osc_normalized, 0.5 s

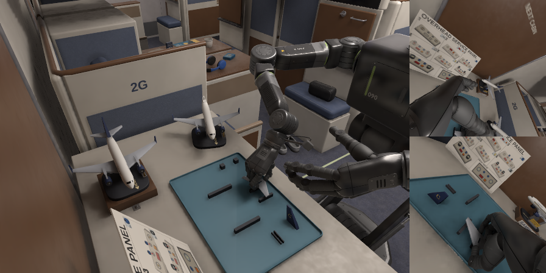R 526 -24 24, 3 1 -100, 95 32 3, 19, tips 17 22 106, 17 69 107, 6 44 71, -9 40 63, -21 39 57. L 592 195 365, 7 -98 -16, -93 -13 34, 96, tips 15 12 123, 21 -106 124, 4 -106 125, -13 -107 122, -28 -104 102. Base. Camera 928 464 694, -31 -73 -60, -91 41 -3

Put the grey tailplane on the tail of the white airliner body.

[0.001, -0.092, 0.204, 0.000, 0.000, 0.000, 0.69, 0.000, 0.000, 0.000, 0.000, 0.000, 0.000, 0.000, 0.004, -0.027, -0.006, 0.000, -0.017, -0.002, 0.002, -0.016, -0.002, -0.003, 0.001, 0.000, 0.000, 0.000, -1.00, 0.000, 0.000, 0.000, 0.000, 0.000, 0.000, 0.000, 0.000, 0.000, 0.000, 0.000, 0.000, 0.000, 0.000, 0.000, 0.000, 0.000, 0.000]
